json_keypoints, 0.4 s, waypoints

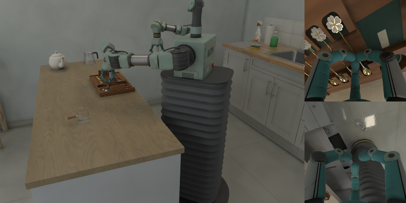R 450 -409 1084, -1 0 -100, -100 0 1, 17, tips 0 -16 133, 14 8 133, -15 8 132. L 615 44 990, 2 3 -100, -76 65 0, 0, tips 0 8 133, 6 -4 133, -7 -4 133. Base. Camera -385 1449 1598, 39 -82 -41, -91 -43 -1
{"right": {"points": [450.8, -408.2, 1204.3, 468.4, -408.5, 1084.2, 431.6, -408.6, 1084.4], "thumb": [0.0, -16.0, 132.8], "index": [14.4, 8.1, 132.9], "middle": [-14.5, 8.0, 132.4]}, "left": {"points": [612.5, 41.0, 1110.3, 607.7, 50.9, 990.4, 622.9, 37.8, 990.4], "thumb": [0.0, 8.3, 132.5], "index": [6.4, -3.6, 132.7], "middle": [-7.1, -4.1, 132.7]}, "base": [0.0, 0.0, 0.000]}

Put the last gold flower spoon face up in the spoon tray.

{"right": {"points": [450.5, -408.0, 1204.4, 468.5, -408.3, 1084.3, 431.3, -408.4, 1084.5], "thumb": [0.0, -15.9, 132.8], "index": [14.2, 8.1, 132.6], "middle": [-13.9, 8.0, 132.7]}, "left": {"points": [613.0, 40.9, 1108.4, 608.4, 50.7, 988.5, 623.5, 37.7, 988.5], "thumb": [0.0, 5.0, 130.5], "index": [2.0, -0.9, 129.5], "middle": [-2.8, -1.1, 129.6]}, "base": [0.0, 0.1, 0.000]}
